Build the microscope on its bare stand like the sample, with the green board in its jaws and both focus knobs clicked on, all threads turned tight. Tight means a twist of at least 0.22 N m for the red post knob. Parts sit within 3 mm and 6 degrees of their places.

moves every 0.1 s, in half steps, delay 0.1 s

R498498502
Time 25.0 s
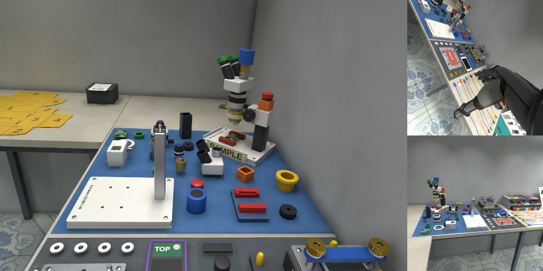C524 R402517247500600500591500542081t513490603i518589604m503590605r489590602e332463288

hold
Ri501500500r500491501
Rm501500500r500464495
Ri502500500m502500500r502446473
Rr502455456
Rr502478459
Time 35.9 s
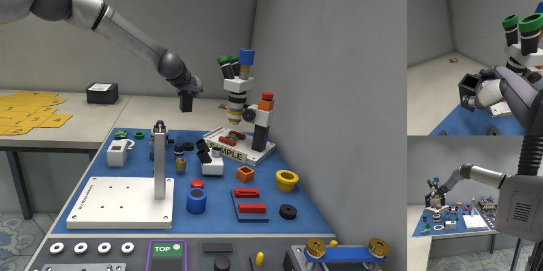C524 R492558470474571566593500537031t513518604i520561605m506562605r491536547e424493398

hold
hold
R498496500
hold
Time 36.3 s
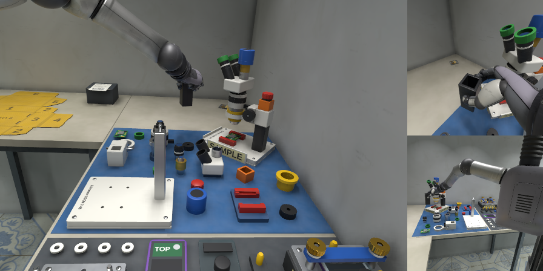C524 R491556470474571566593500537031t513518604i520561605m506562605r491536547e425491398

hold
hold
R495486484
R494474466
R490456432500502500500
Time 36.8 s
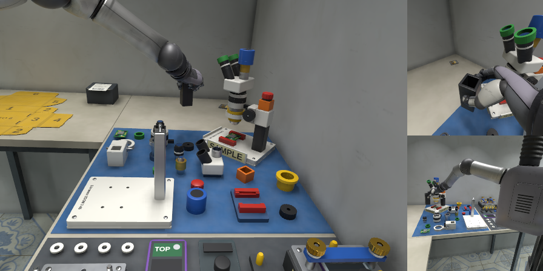C524 R491555469474571566593500537031t513518604i520561605m506562605r491536547e424488398

R489442402500506500500
R485434371500510500500
R484434349500512500500e468394466
R481438335498514500500e468402462
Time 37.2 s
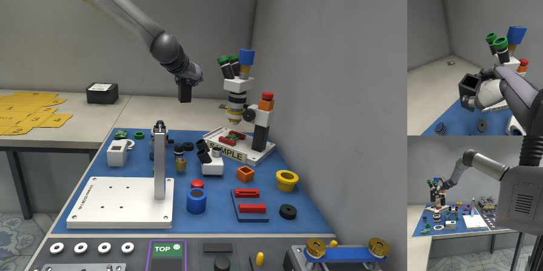C524 R490546453477571567594500533031t513518604i520561605m506562605r491536547e420473394

R481442329498514500500e472412455
R481448327498516500500e477422449
R481452325500516500500e485430445
R480458323500516502500e491438442
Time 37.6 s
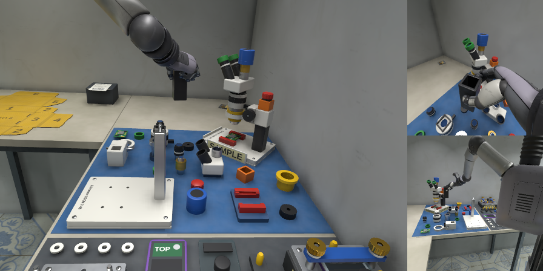C524 R488537425483571568597500525031t513518604i520561605m506562605r491536547e416459387

R480462323498516502500
R481468325498516502500
R481474331498516500500
R482486351500514500500
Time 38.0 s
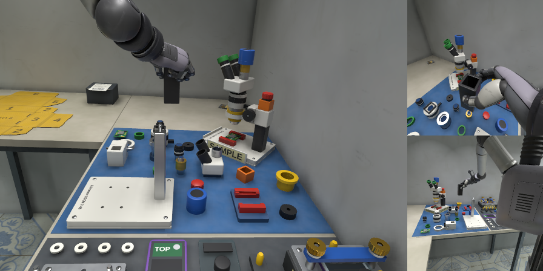C524 R485531397489571569599500516031t513518604i520561605m506562605r491536547e415451376

R485498377500512500500
R489508414
R493514444
R497514472
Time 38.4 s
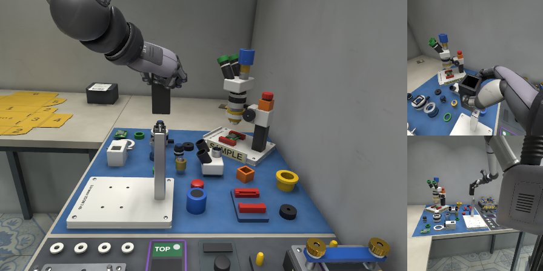C524 R483531378493571570600500510031t513518604i520561605m506562605r491536547e419449369

R497512486
R498508496
hold
hold
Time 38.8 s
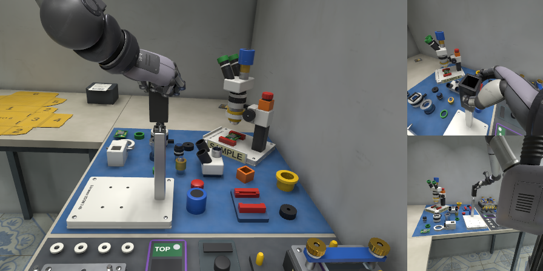C524 R483533375493571570600501509031t513518604i520561605m506562605r491536547e421450368

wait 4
R498498502
hold
hold
R498508502500502500500
R498518502
R498526502e517516509
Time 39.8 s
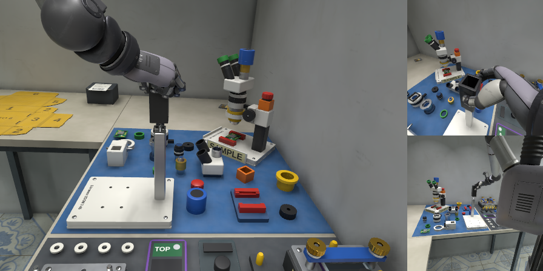C524 R483534375493571570600501509031t513518604i520561605m506562605r491536547e422450369

R498526502
R498524500
R498520500
R498516500
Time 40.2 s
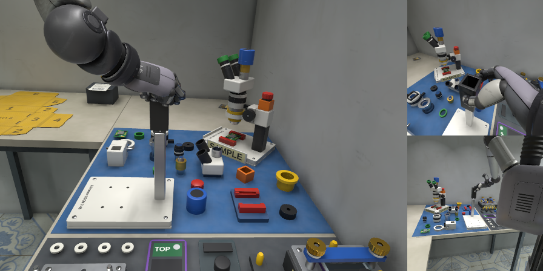C524 R483538375493571570600501509031t513518604i520561605m506562605r491536547e424453369

R498512500
R498508500
hold
hold
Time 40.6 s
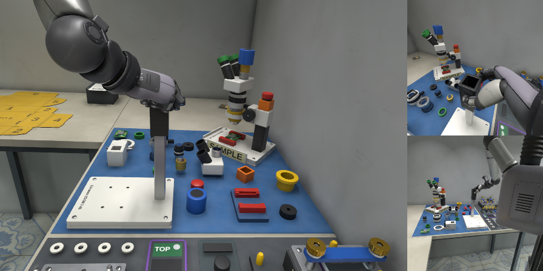C524 R483541375493571570600501509031t513518604i520561605m506562605r491536547e426454369

hold
R498506500
R498516500
R498528502
R498538502500502500500
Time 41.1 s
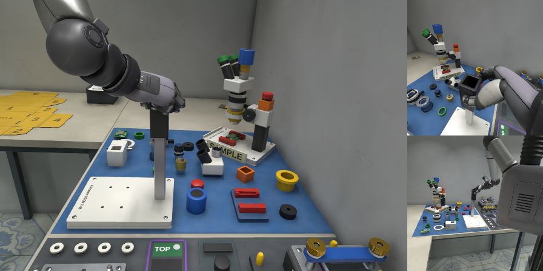C524 R483542375494571570600501509031t513518604i520561605m506562605r491536547e427455369

R498550500
R498562500
R498574500t503516496i500493499m499492498
R498582500
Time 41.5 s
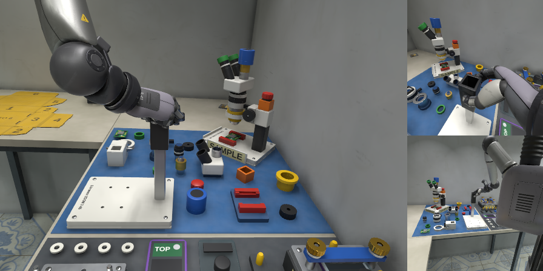C524 R483551375494571570600501508031t513518604i520561605m506562605r491536547e434461368

R498588500
R496588500
R496590500
R496586500e542574494
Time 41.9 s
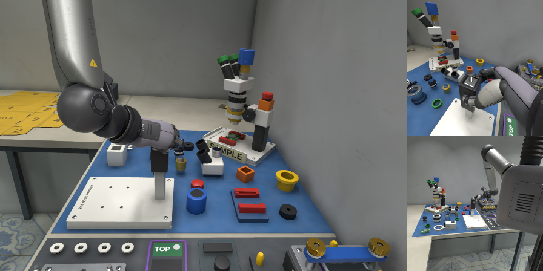C524 R483566375494571570600501508031t513518604i520562605m505562605r491536547e442472367

R498578500
R498564500
R498546500500500502500
R496532500t501511497i499494499m499494498
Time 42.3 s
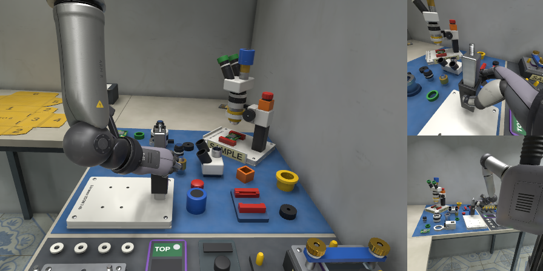C524 R483578375494571570600501508031t513518604i520562605m505562605r491536547e447482365

Rt500504500i500498500m500498500
Rt500499500i500501500m500501500
R498500500t501498500i500502500m500502500
Rt501497500i500503500m500503500
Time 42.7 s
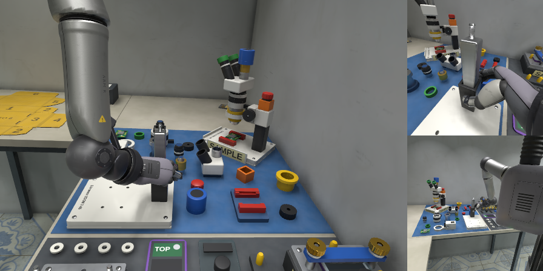C524 R483581375493571570600501508034t513517604i520563605m505563605r491536547e448484365

Rt500496500i500504500m500503500
Rt500497500m500503500
Rt500497500i500501500m500501500r500499503
R498496498t500496500i500503500m500503500r500499504
